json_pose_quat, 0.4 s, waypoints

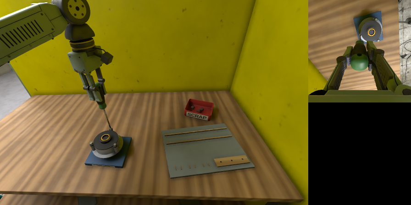R 698 172 252, 0 0 -100, -100 2 0, 31. Base. Camera 359 -165 511, 75 30 -58, 33 -94 -6
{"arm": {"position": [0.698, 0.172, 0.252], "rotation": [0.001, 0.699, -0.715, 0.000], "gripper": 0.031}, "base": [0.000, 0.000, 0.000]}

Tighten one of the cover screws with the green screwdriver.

{"arm": {"position": [0.696, 0.172, 0.252], "rotation": [0.001, 0.945, -0.326, 0.001], "gripper": 0.022}}
